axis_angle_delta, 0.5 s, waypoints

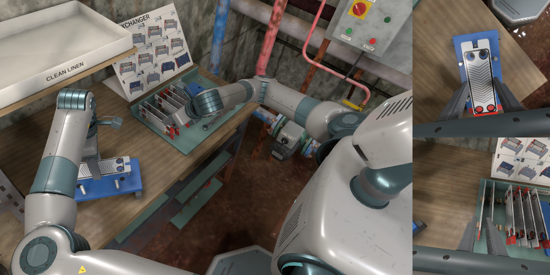R 627 -223 103, 63 -12 -76, -19 -98 0, 20. L 690 76 115, 0 0 -100, -70 72 0, 59. Base. Camera 231 381 848, 24 -61 -75, -87 -48 11

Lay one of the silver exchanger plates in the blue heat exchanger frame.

right position: 1.5 -0.3 -4.1
left position: 0.0 -0.1 -2.9; rotation: 0.20 0.98 0.00 0.6; gripper: 5.3
base: 0.0 0.0 0.0
